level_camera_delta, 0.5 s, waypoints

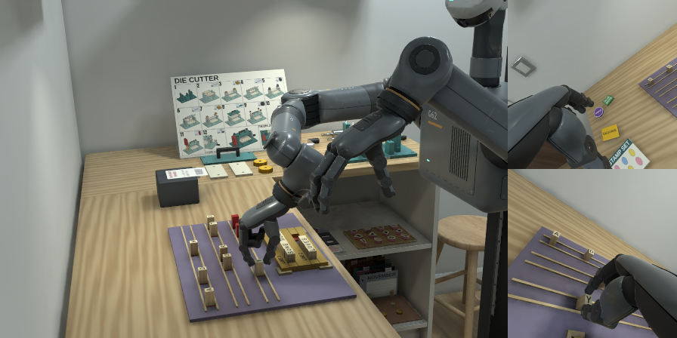R -11 580 1187, 0 100 -1, -100 0 9, 6, tips 17 31 124, 25 63 125, 6 44 75, -13 40 67. L 141 339 901, 0 100 0, 97 0 26, 96, tips 17 13 122, 29 -106 123, 6 -107 125, -18 -107 121. Camera 1449, -1 31 95, 100 4 0

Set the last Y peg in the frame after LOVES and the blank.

R500506500500500500494t501507498i499492498m500500497r500500497 L500500500500500500500
